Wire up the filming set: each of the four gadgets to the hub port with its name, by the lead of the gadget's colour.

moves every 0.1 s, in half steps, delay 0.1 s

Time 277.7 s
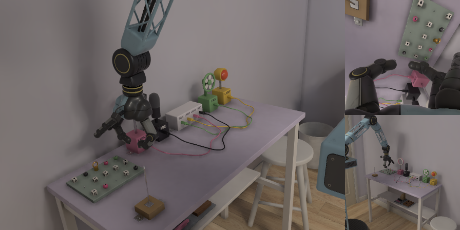C523 R454628483492600505416490553027t500474658i530625657m500524660r470624657e519471440

R404514493496524490500e437570474
R438520498496520494500e456560485
R470520497496514496500
R494514500
hold
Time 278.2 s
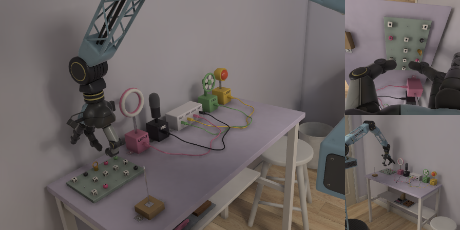C523 R435631482500600501427499568027t500474658i530625657m500524660r470624657e508484436

hold
hold
R500500500
Rt500495503m500505503
Rt500472513i500498501m500528513r500499501
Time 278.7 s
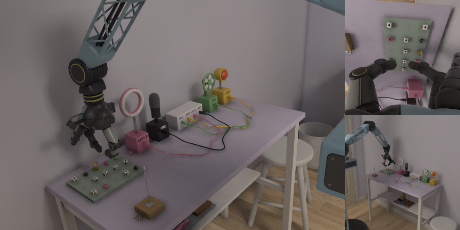C523 R435632482499600501427499568029t500473659i530625657m500525661r470624657e508484436

Rt500438511i500496502m500563512r500496502
Rt500420497i500496502m500574502r500495503
Rt500432486i500496502m500564487r500496502
Rt500459484i500498501
Rm500517490
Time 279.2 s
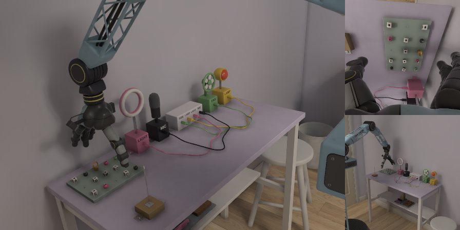C523 R435632482499600501427499568152t500388661i530619660m500613664r470619660e508484436

Rt500492495m500506496
Rt500499500m500501499
R500502500t500505505i500495502m500495503r500495502
R498508502t500510508i500492504m500491505r500492504
R496516504500502500500t500512510i500489507m500489508r500489507
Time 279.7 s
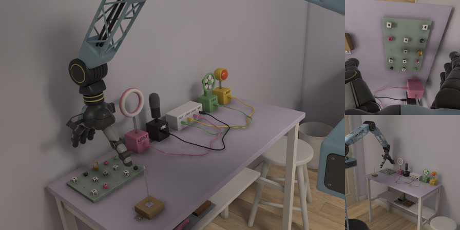C523 R435633482499600501427499568152t500385661i530614663m500613663r470614663e508485436

R494522504t500512509i500489508m500489508r500489508
R494524504t500512509i500489509m500489508r500489509
R496526504t500506505i500489508m500493505r500489508
R496524504t500506504i500494504m500494504r500494504
R494524504t500505503m500498501r500496502
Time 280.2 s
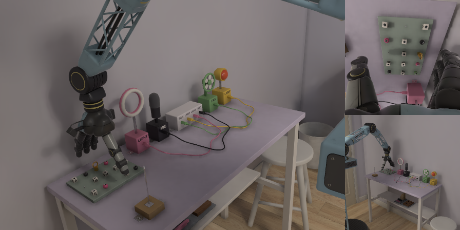C523 R434639483499600501427499569152t500398671i530599674m500600673r470599674e506491438

R494524504t500503501i500497501m500496502r500497501
R494526504
R496524504
R500526502
R500526500
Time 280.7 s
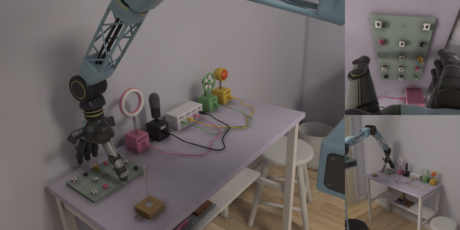C523 R433646484499600501427499569152t500401672i530596674m500596675r470596675e504497439

R498526500
R498526500
R500524500
R502518500
R502512500
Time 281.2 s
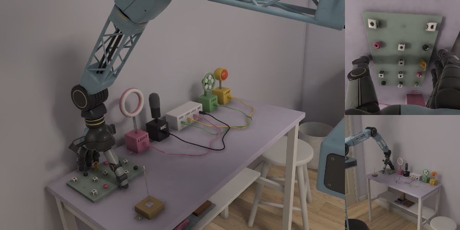C523 R433653484499600501427499569152t500401672i530596674m500596675r470596675e503502440

R500506500
hold
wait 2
Rt500508504i500496502m500495502r500496502
Rt500516507i500492504m500491504r500492504
Rt500522508i500490504m500489504r500489504
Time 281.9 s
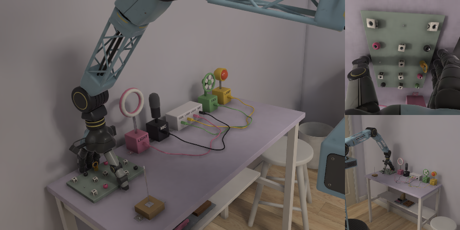C523 R433653484500600501427499569152t500404674i530593676m500593676r470593676e503503440

R500504500502500502500t500522508i500489504m500488504r500489504
Rt500522507i500489504m500489504r500489504
Rt500521507i500491504m500490504r500490504
Rt500522507i500491504m500490504
Rt500524506i500490503m500488503r500489503
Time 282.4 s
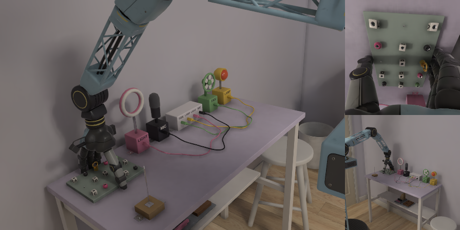C523 R433652484500600501427499568151t500411677i530585680m500585679r470585679e503502440

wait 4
R500506502
R500504502
R500500500
R500496500
R500490500
R500484502
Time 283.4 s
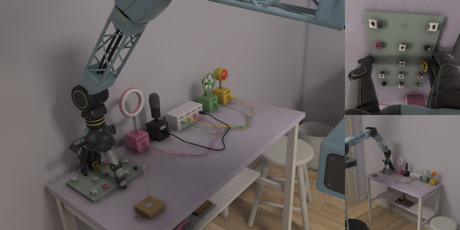C523 R433652484499600501427499569151t500411677i530586679m500585679r470586679e503501439

R500482500
R500486500
R498488500
hold
R500496500
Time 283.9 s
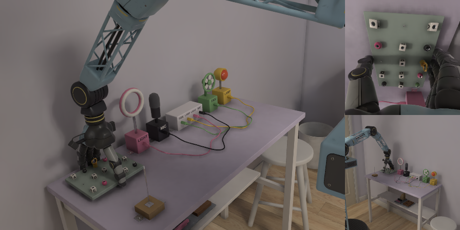C523 R432649484499600502427498569151t500412677i530586679m500586679r470586679e504499439

hold
R502498500
R504490502
R506478502
R516458504
R530442507
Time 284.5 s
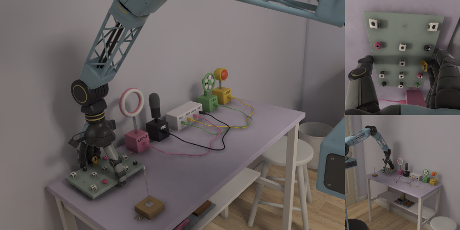C523 R434646485499600502427498569151t500412677i530586679m500586679r470586679e505495439

R544430515
R559432518
R575446522
R589462524
R599476527
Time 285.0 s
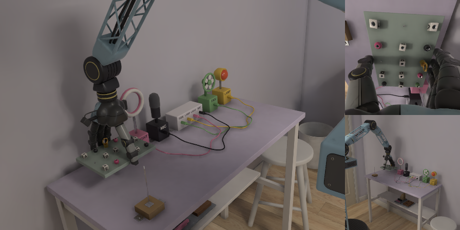C523 R449631489498600502427497568151t500412677i530586679m500586679r470586679e516476441

R603482529498498498500
R605488529
R605490531
R605492533
R603492537500498498500
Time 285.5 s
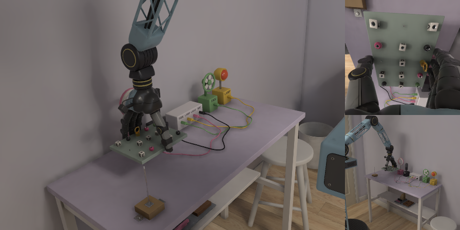C523 R477627496499600502426498568151t500412677i530586679m500586679r470586679e531465449

R599494541
R595496543
R593498546
R593498550500498500500
R593496554500498500500
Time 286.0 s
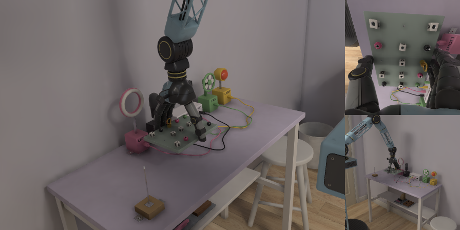C523 R503627507499600501426498567151t500412677i530586679m500586679r470586679e547461458

R595496553i500492502m500488503r500489503
R596498555500500498500
R594498558
R592498562
R590498564500498500500
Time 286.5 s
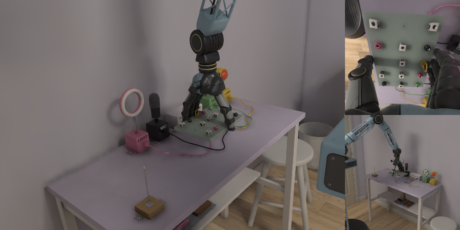C523 R528627522500600501425499566151t500412677i530586679m500586679r470586679e563461467

R586498566
R582498568
R578496574
R574498578
R570500582
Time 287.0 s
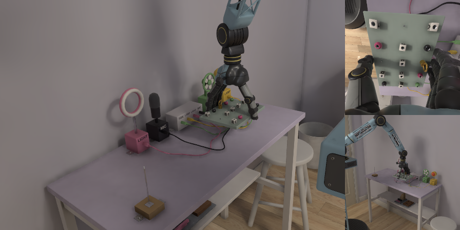C523 R551627540500600501424499565151t500412677i530586679m500586679r470586679e579466476

R564502584
R560502588500500502500
R556504591
R554508591500500502500
R548512587500500502500
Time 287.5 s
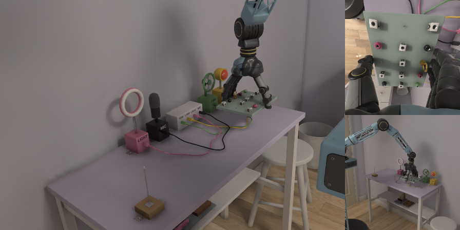C523 R568628564499600500424499565151t500412677i530586679m500586679r470586679e592479486

R544524581
R542538571500500502500
R531558551
R523572533502502502500
R510570518
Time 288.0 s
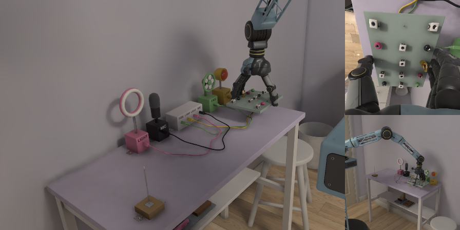C523 R579639582497600498424499565151t500412677i530586679m500586679r470586679e598500494

R504556510
R500536502
R500522498
R500510498
R500504500
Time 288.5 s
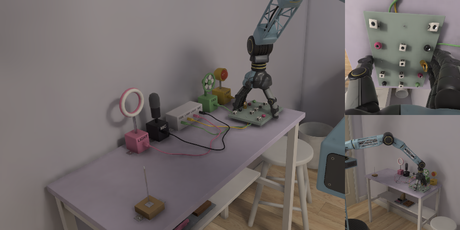C523 R580651584497600499424498565151t500412677i530586679m500586679r470586679e598508496

R500502500
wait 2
R500502500498498500500t500511504i500496502m500493502r500494502
Rt500499500i500499500m500499500r500499500
Ri500501500m500501500r500501500
hold
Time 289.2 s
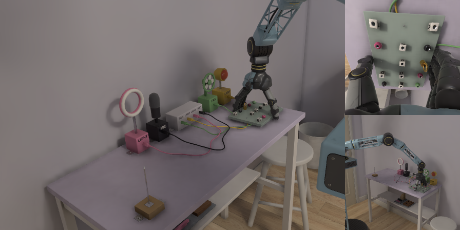C523 R580651584497600499424498565152t500410676i530587679m500586678r470587678e598509497

Rt500501501i500501500m500501500r500501500
Rt500500501i500501500m500501500r500501500
Rt500496498i500505498m500505498r500505498
Rt500493496i500507497m500508497r500507497
Rt500493496
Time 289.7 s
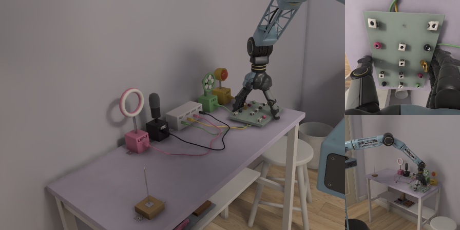C523 R580651584497600498424499565152t500407676i530590678m500590677r470591677e598509497

Rt500496497i500504498r500504498
Rt500498499
hold
hold
hold
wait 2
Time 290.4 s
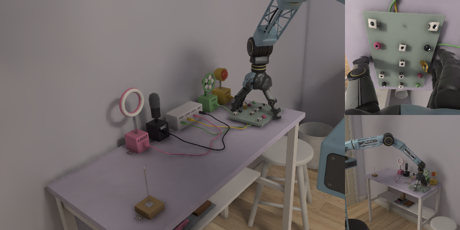C523 R580651584497600498424498565152t500401673i530596675m500596675r470596675e598509497

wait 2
R500494500
R500486500
R500466498
R500442498
R502420498
R508410494
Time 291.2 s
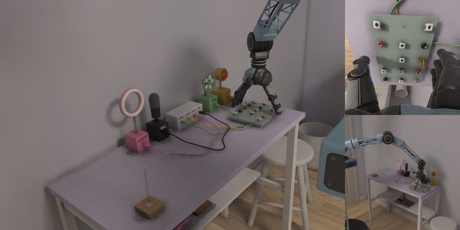C523 R580642584497600499424498565152t500401673i530596675m500596675r470596675e599500494

R522404481
R541404463
R549412457e541406461
R543428461
R529454473
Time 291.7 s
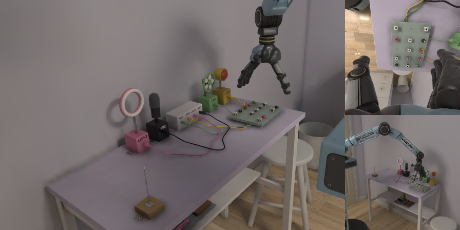C523 R588618576497600500424498565152t500401673i530596675m500596675r470596675e606476485

hold
R502498498
hold
hold
hold
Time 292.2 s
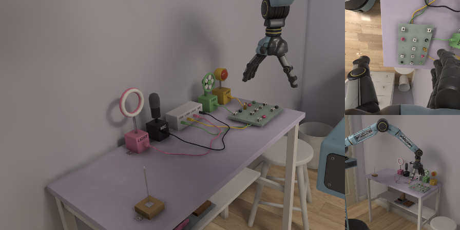C523 R591614574497600499424498565152t500401673i530596675m500596675r470596675e607474484

hold
hold
hold
hold
hold
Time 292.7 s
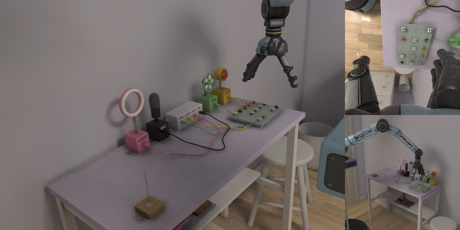C523 R591614574497600498424498565152t500401673i530596675m500596675r470596675e607474484

hold
hold
hold
hold
hold
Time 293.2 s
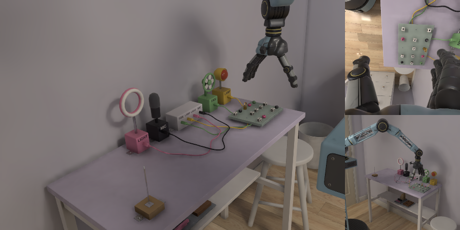C523 R591614574497600498424498565152t500401673i530596675m500596675r470596675e607474484

done
